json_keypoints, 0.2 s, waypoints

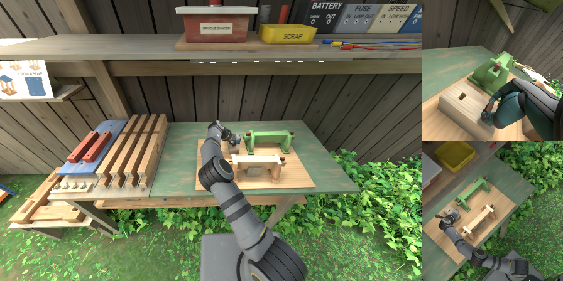R 643 2 85, 28 -6 -96, 1 -100 6, 10, tips 13 24 104, 13 57 104, 6 36 61. Base. Camera 23 157 699, 73 -2 -69, -3 -100 0
{"arm": {"points": [609.5, 8.7, 199.5, 643.2, 17.1, 83.6, 643.4, -12.9, 85.4], "thumb": [12.9, 23.9, 103.9], "index": [13.0, 56.8, 104.4], "middle": [5.7, 36.3, 60.9]}, "base": [0.0, 0.0, 0.000]}

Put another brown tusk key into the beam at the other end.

{"arm": {"points": [610.2, 10.7, 252.0, 643.9, 14.0, 136.4, 644.0, -5.9, 137.6], "thumb": [13.0, 33.1, 101.4], "index": [13.9, 48.2, 102.8], "middle": [5.7, 36.3, 56.8]}, "base": [0.5, 0.2, 0.000]}
